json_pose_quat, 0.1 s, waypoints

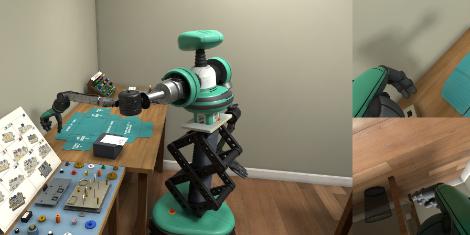R -200 -287 452, -95 32 -1, -20 -63 -75, 96, tips 15 -12 123, 21 106 124, 4 106 125, -13 107 122, -28 104 102. L 531 609 884, -1 0 -100, -95 -31 1, 46, tips 15 -16 124, 24 -77 125, 7 -77 126, -10 -40 66, -21 -39 60. Base. Camera -629 1329 1546, 48 -78 -41, -83 -55 7
{"right": {"position": [-0.200, -0.287, 0.452], "rotation": [0.389, -0.686, -0.185, 0.586], "gripper": 0.096, "thumb": [0.015, -0.012, 0.123], "index": [0.021, 0.106, 0.124], "middle": [0.004, 0.106, 0.125], "ring": [-0.013, 0.107, 0.122], "little": [-0.028, 0.104, 0.102]}, "left": {"position": [0.531, 0.609, 0.884], "rotation": [0.003, 0.808, -0.589, -0.003], "gripper": 0.046, "thumb": [0.015, -0.016, 0.124], "index": [0.024, -0.077, 0.125], "middle": [0.007, -0.077, 0.126], "ring": [-0.010, -0.040, 0.066], "little": [-0.021, -0.039, 0.060]}, "base": [0.000, 0.000, 0.000]}

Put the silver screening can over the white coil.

{"left": {"position": [0.525, 0.649, 0.862], "rotation": [0.002, 0.799, -0.601, -0.004], "ring": [-0.010, -0.040, 0.065]}, "base": [0.000, -0.001, 0.000]}
